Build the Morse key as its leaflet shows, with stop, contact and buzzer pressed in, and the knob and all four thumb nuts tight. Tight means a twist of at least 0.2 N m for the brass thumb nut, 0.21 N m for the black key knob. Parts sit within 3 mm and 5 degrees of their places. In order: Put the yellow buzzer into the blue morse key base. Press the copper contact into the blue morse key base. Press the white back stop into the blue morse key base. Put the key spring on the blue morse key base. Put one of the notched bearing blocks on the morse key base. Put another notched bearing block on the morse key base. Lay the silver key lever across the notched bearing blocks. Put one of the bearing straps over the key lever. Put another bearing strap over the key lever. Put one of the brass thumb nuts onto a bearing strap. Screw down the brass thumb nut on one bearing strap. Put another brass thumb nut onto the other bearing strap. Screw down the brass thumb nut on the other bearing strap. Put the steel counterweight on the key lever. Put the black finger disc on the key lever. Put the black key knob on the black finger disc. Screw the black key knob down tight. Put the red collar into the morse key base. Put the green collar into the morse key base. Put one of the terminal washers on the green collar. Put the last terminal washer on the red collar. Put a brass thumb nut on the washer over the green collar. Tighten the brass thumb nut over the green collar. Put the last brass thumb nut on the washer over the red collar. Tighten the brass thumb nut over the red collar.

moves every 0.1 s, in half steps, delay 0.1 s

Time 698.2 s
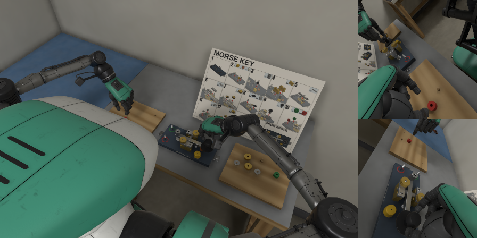C550 R528694383500600503430498572020t512523624i519571625m507545570r490542562l479541556e578635289 L445695423500600500420500561016t516475625i515431625m507456574r490460566l479461559e373634380

Rt488509500i512492500
Rt496509499i503491499
Rt504510499i496490498
Rt508510499i494490498
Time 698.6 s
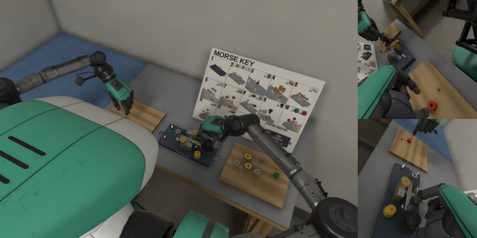C550 R528694383500600503430498572005t499533624i532561625m507545570r490542562l479541556e578635289 L445695423500600500420500561016t516475625i515431625m507456574r490460566l479461559e373634380

Rt509506500i495493498
Ri495494498
Rt509505499i494494498
Rt511505499i493494498
